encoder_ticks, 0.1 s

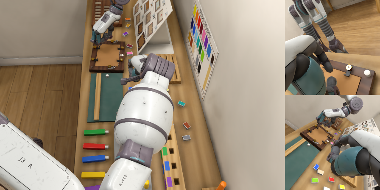R joints 59 50 -63 114 87 -55 -30, 545 -56 202, 2 14 -99, 15 98 14, 0, tips 44 96 117, 40 136 149, 7 50 80. L joints 78 58 -97 90 -69 87 54, 509 363 69, -1 0 -100, 89 46 -1, 4, tips 25 -40 131, 27 -75 133, 9 -54 91. Torso joints 563. Base. Camera 285 -734 988, 25 60 -76, 94 -34 4
2722,2615,1328,3344,3041,1425,1705,0,44,96,117,40,136,149,7,50,80,2934,2707,949,3069,1266,3037,2665,4,25,-40,131,27,-75,133,9,-54,91,563,0,0,2048

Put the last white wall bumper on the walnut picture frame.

2723,2615,1329,3345,3040,1425,1706,0,45,96,118,40,136,149,7,50,80,2948,2679,936,3102,1271,3023,2706,8,24,-37,133,26,-78,136,9,-54,93,562,0,0,2048
